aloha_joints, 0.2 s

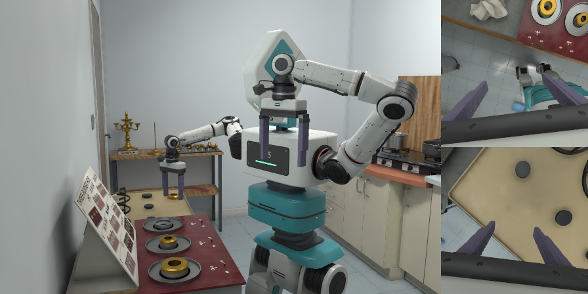R joints 76 128 -88 112 -85 78 -29, 161 -599 90, 1 1 -100, 21 -98 -1, 90. L joints 159 44 -110 108 -36 105 -118, 286 200 415, 0 1 -100, 0 -100 -1, 128. Torso joints 390. Base. Camera 1086 923 638, -61 -77 -18, -78 62 -1
[2.775, 0.776, -1.928, 1.885, -0.630, 1.836, -2.062, 1.00, 1.322, 2.227, -1.534, 1.949, -1.479, 1.361, -0.499, 0.70, 0.390, 0.000, 0.000, 0.000]

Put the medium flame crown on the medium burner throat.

[2.774, 0.776, -1.928, 1.887, -0.631, 1.834, -2.061, 1.00, 1.340, 2.241, -1.582, 1.795, -1.470, 1.348, -0.670, 0.70, 0.391, 0.000, 0.000, 0.000]
